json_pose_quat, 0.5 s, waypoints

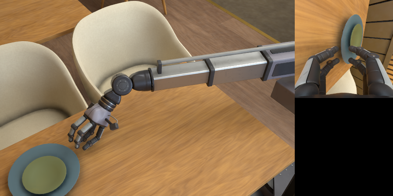R 355 972 58, -11 80 -59, -8 58 81, 24, tips 18 -20 146, 18 20 147, -18 20 147, -18 -20 147. Camera -328 1168 972, 57 -40 -72, -58 -82 0
{"arm": {"position": [0.355, 0.972, 0.058], "rotation": [0.028, 0.061, -0.889, -0.453], "gripper": 0.024, "thumb": [0.018, -0.020, 0.146], "index": [0.018, 0.020, 0.147], "middle": [-0.018, 0.020, 0.147], "ring": [-0.018, -0.020, 0.147]}}

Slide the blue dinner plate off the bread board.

{"arm": {"position": [0.355, 0.972, 0.034], "rotation": [0.029, 0.060, -0.885, -0.461]}}
